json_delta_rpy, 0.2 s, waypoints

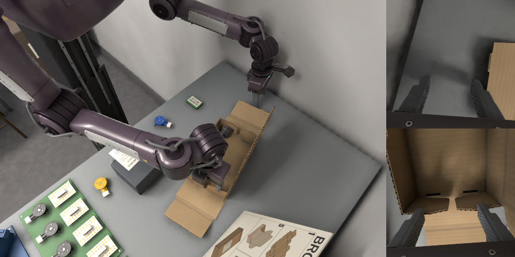R 458 -112 76, 0 -1 -100, 100 -4 0, 73. L 472 284 25, 14 -1 -99, -3 -100 0, 56. Base. Camera 567 -350 749, -28 46 -84, 87 49 -2

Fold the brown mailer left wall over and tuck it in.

{"right": {"position": {"x": -3.1, "y": 1.2, "z": -8.6}, "rotation": {"roll": 0.1, "pitch": 0.0, "yaw": -0.1}}, "left": {"position": {"x": 0.1, "y": -1.5, "z": -3.9}}}
